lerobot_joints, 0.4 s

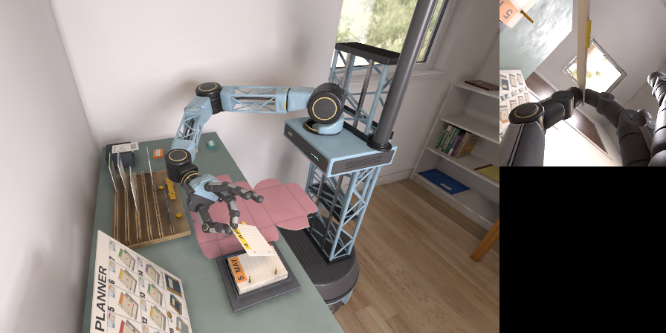R joints 40 94 81 109 -10 39 -132, 584 382 207, -31 94 -13, -65 -11 75, 0, tips 0 -11 175, 30 95 176, 0 8 177, -30 94 176. Torso joints 504. Base. Camera 728 865 717, -31 -78 -55, -94 35 3
{"j1.pos": 40.4, "j2.pos": 93.9, "j3.pos": 81.3, "j4.pos": 108.8, "j5.pos": -9.8, "j6.pos": 39.0, "j7.pos": -132.4, "grip.pos": 0, "thumb_x.pos": 0.0, "thumb_y.pos": -11.3, "thumb_z.pos": 174.6, "index_x.pos": 30.3, "index_y.pos": 95.1, "index_z.pos": 175.8, "middle_x.pos": 0.0, "middle_y.pos": 8.0, "middle_z.pos": 177.0, "ring_x.pos": -30.3, "ring_y.pos": 94.2, "ring_z.pos": 175.8, "t1.pos": 504.0, "forward.pos": 0.0, "left.pos": 0.0, "turn_left.pos": 0.0}

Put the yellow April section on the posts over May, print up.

{"j1.pos": 42.1, "j2.pos": 95.0, "j3.pos": 76.6, "j4.pos": 111.0, "j5.pos": -4.8, "j6.pos": 33.7, "j7.pos": -124.2, "grip.pos": 0, "thumb_x.pos": 0.0, "thumb_y.pos": 6.4, "thumb_z.pos": 165.3, "index_x.pos": 30.3, "index_y.pos": 95.2, "index_z.pos": 175.7, "middle_x.pos": 0.0, "middle_y.pos": -20.4, "middle_z.pos": 161.4, "ring_x.pos": -30.3, "ring_y.pos": 94.3, "ring_z.pos": 175.7, "t1.pos": 504.0, "forward.pos": 0.0, "left.pos": 0.0, "turn_left.pos": 0.0}
